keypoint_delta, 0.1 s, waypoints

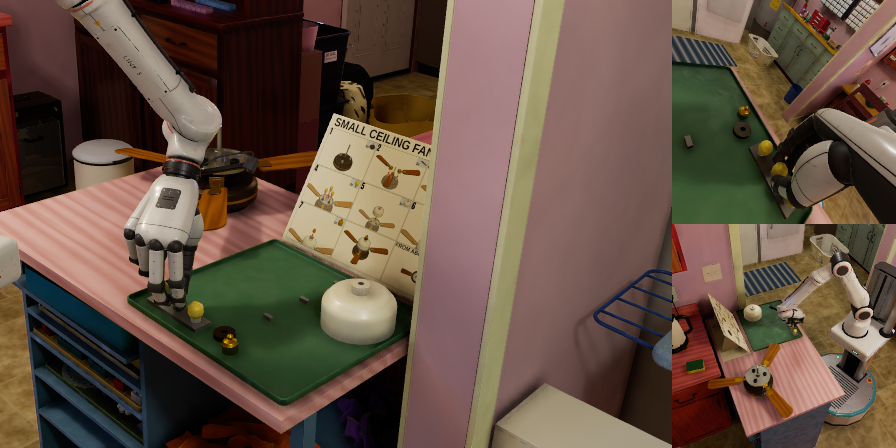R -229 719 1237, 0 100 0, -21 0 -98, 14, tips 21 50 176, 34 86 178, 9 85 177, -14 58 83, -30 58 75. Base. Camera 765, 2 42 91, 100 -6 0

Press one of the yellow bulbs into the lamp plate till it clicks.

R500465503498499487504499514t504530488i497482493m500486494r500500498l500501498 B500501500
